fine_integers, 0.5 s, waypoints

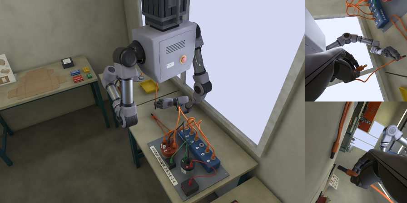R 219 -75 918, 92 36 -15, -33 92 22, 9, tips 15 32 124, 21 58 126, 5 55 125, -12 42 56, -27 39 52. L 229 48 1209, 42 -74 -52, 87 50 -1, 8, tips 14 -45 123, 22 -68 125, 5 -67 125, -12 -43 56, -28 -40 50. Base. Camera -806 650 1983, 64 -43 -64, -60 -80 -6
21892,-7545,91816,-1322,17371,4424,921,1482,3215,12404,2138,5782,12562,500,5491,12532,-1172,4229,5601,-2749,3901,5170,22923,4850,120889,10863,18912,-6203,755,1449,-4471,12272,2231,-6754,12518,500,-6699,12463,-1179,-4303,5555,-2780,-4036,5023,0,0,0

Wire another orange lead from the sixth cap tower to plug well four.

25469,-4315,99215,-1507,15482,6349,0,1787,5731,11480,2038,4382,12062,500,4233,11899,-1156,4207,5614,-2749,4001,5070,20732,4900,117406,10773,18430,-8309,0,1759,-6350,11379,2131,-5555,12213,500,-5803,12068,-1160,-4227,5622,-2738,-3961,5077,25,11,1
